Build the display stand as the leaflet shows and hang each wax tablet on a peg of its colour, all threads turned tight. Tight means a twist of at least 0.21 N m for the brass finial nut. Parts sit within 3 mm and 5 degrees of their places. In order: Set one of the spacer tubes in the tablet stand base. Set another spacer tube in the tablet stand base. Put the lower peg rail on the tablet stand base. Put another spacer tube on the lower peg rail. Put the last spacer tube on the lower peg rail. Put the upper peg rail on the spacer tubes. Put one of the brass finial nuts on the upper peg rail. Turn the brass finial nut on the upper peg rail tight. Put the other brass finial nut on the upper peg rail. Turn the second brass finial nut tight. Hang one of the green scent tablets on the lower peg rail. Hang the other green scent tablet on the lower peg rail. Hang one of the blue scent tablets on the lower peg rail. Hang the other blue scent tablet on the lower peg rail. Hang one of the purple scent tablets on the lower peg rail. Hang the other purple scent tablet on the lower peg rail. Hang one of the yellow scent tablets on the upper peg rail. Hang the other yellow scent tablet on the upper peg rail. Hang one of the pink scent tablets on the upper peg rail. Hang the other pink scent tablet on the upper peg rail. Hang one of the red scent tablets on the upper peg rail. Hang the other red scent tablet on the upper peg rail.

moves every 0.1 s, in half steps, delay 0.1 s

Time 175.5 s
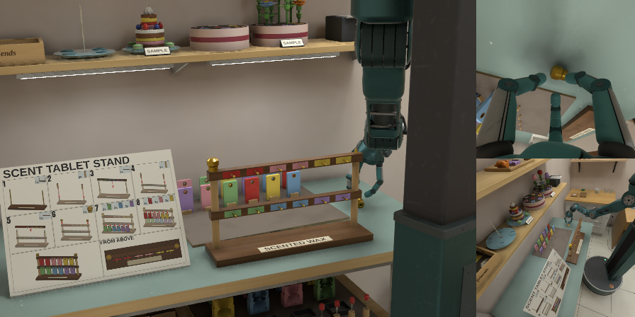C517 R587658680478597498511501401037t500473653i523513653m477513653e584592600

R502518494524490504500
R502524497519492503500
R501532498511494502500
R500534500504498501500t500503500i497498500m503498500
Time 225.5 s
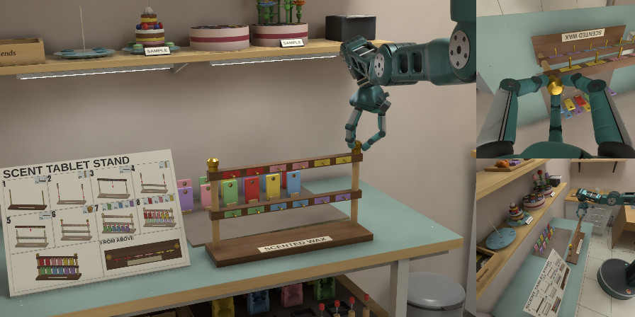C517 R574608630473596494408476531026t500478651i517510651m481511652e585548574

R501500503499438502500t500499500
R499500504499408502500
R496500505502394501500
R494500504502394501500t500501500
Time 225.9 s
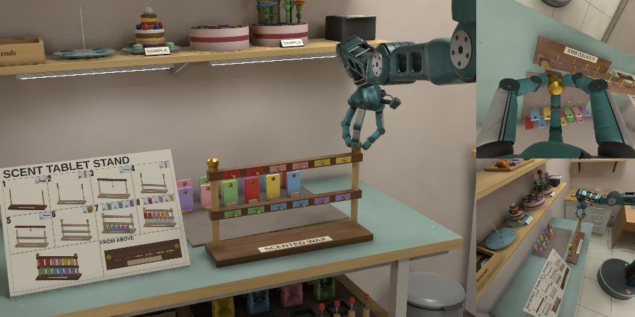C517 R575607631479596481405476480030t500477651i519511652m479512652e583548574

R493500502500394500500
R496500501500394500500
R496500501502394501500
R496500501502400501500t500498501i501501501m502499501
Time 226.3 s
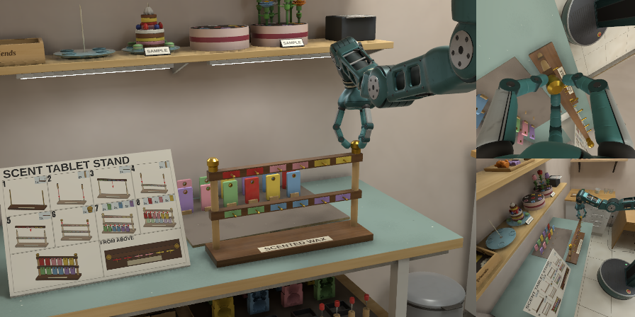C517 R574607631499596472449476418030t500477651i519511652m479512652e580560570

R496500499500428500500m503498501
R498500499500458500500m506497501
R500500500500480500500m505497500
Rt500501500i498499499m502499499
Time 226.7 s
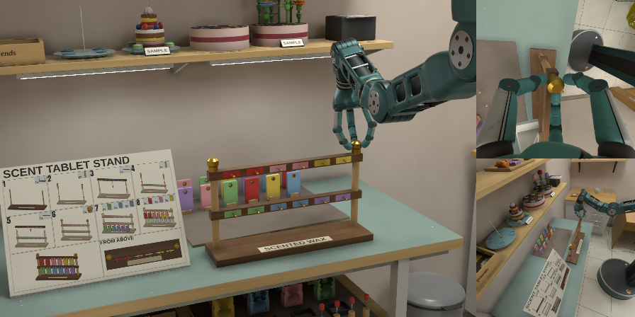C517 R574607631512596475492476403030t500475652i520512653m482510654e580567567

R504502499t500510497i487493494m512493493
Rt500518492i477487487m523487485
Rt500520490i474485484m527484482
R502500501500504500500t500521489i472484482m529483480
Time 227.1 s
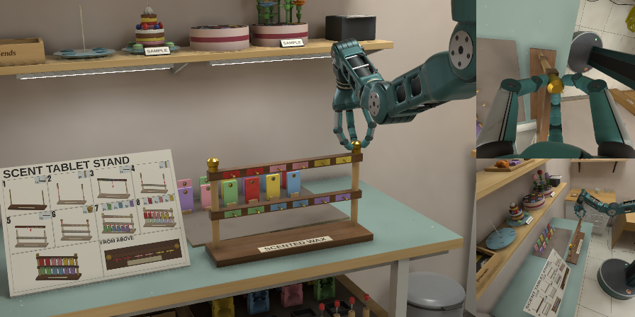C517 R574608631512596475493476403025t500478652i518510652m483510652e580568567

R502498501500514500500
R504498501500528500500
R504498501500560500500i473485482
R506498500498590499500
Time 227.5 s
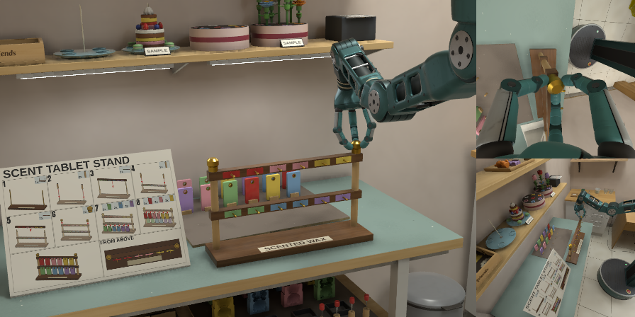C517 R574608631508596474477476406024t500478651i517510652m483510652e580567567

R506498500498604499500
R507498498500606500500
R508498496501606498500
R508498496498606499500
